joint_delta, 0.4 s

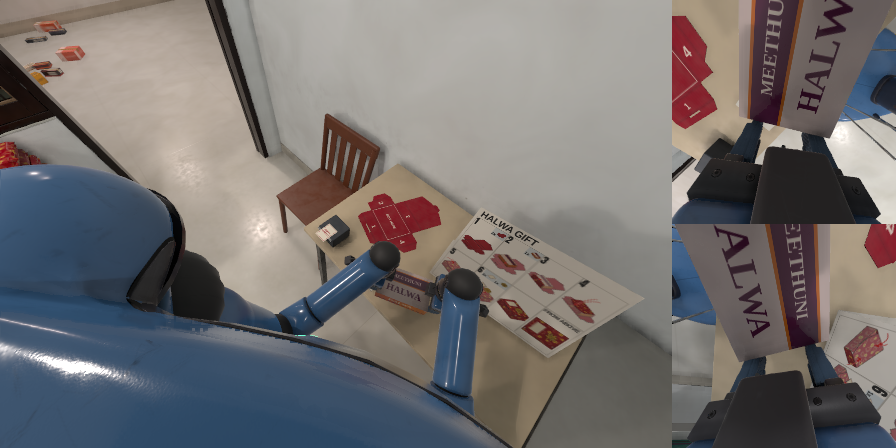R joints -11 -6 117 -2 -103 -82, 413 -158 107, 14 0 -99, 99 5 14, 56. L joints -33 0 110 -5 -103 -57, 406 29 107, 14 1 -99, -99 -3 -14, 56. Torso joints 733. Base. Camera 95 29 866, 49 23 -84, 42 -91 0

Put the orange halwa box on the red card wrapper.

R496502500502499510499 L496501501503501506501 B516509497
